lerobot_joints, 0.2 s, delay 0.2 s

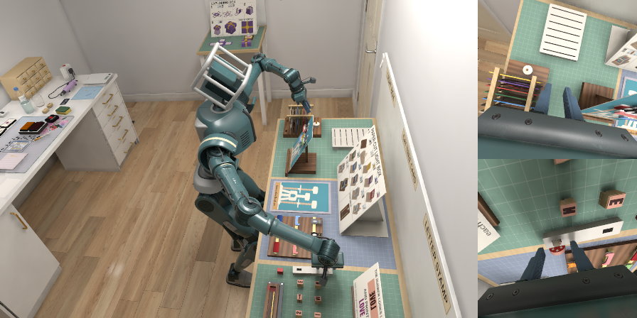R joints 85 62 -103 48 -61 82 -112, 484 -517 45, -2 33 -94, -100 -6 0, 49. L joints 118 78 -103 133 85 -83 55, 395 298 214, 39 1 -92, 0 -100 0, 24. Torso joints 357. Base. Camera 454 -1310 1283, -22 73 -65, 98 17 -13
{"right_j1.pos": 85.0, "right_j2.pos": 62.0, "right_j3.pos": -103.2, "right_j4.pos": 48.4, "right_j5.pos": -61.3, "right_j6.pos": 82.0, "right_j7.pos": -111.6, "right_grip.pos": 45, "left_j1.pos": 117.7, "left_j2.pos": 78.0, "left_j3.pos": -103.0, "left_j4.pos": 132.6, "left_j5.pos": 84.8, "left_j6.pos": -83.4, "left_j7.pos": 55.0, "left_grip.pos": 22, "t1.pos": 356.9, "forward.pos": 0.0, "left.pos": 0.0, "turn_left.pos": 0.0}

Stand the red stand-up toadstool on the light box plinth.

{"right_j1.pos": 85.0, "right_j2.pos": 62.0, "right_j3.pos": -103.1, "right_j4.pos": 48.4, "right_j5.pos": -61.4, "right_j6.pos": 82.0, "right_j7.pos": -111.6, "right_grip.pos": 0, "left_j1.pos": 117.7, "left_j2.pos": 78.0, "left_j3.pos": -103.0, "left_j4.pos": 132.6, "left_j5.pos": 84.8, "left_j6.pos": -83.4, "left_j7.pos": 55.0, "left_grip.pos": 22, "t1.pos": 356.9, "forward.pos": -0.1, "left.pos": 0.1, "turn_left.pos": 0.0}
